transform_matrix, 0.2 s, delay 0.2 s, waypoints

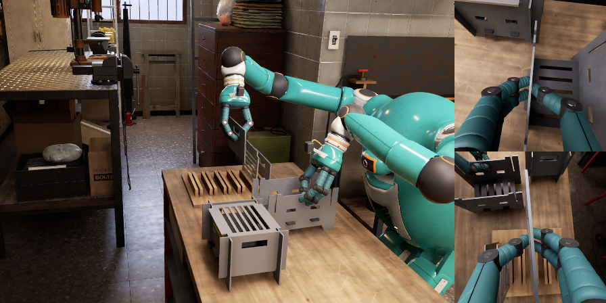R 602 -41 202, 5 45 -89, 100 -1 5, 0, tips 0 -8 144, 12 6 146, -12 6 146. L 479 186 103, 50 10 -86, 12 -99 -5, 0, tips 0 8 144, 12 -6 146, -12 -6 146. Base. Camera 952 1127 571, -25 -91 -32, -97 26 3
right matrix: -0.017 0.999 0.047 0.602 0.894 -0.006 0.448 -0.041 0.448 0.050 -0.893 0.202; gripper: 0.000; thumb: 0.000 -0.008 0.144; index: 0.012 0.006 0.146; middle: -0.012 0.006 0.146
left matrix: 0.856 0.117 0.504 0.479 0.073 -0.992 0.105 0.186 0.512 -0.053 -0.857 0.103; gripper: 0.000; thumb: 0.000 0.008 0.144; index: 0.012 -0.006 0.146; middle: -0.012 -0.006 0.146
base: 0.000 0.000 0.000

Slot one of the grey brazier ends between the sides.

right matrix: 0.019 0.998 0.058 0.572 0.893 -0.043 0.448 0.043 0.450 0.043 -0.892 0.199; thumb: 0.000 0.020 0.126; index: 0.012 -0.018 0.133; middle: -0.012 -0.015 0.134
left matrix: 0.856 0.117 0.503 0.479 0.074 -0.992 0.104 0.187 0.511 -0.052 -0.858 0.102; thumb: 0.000 -0.020 0.126; index: 0.012 0.017 0.133; middle: -0.012 0.019 0.131
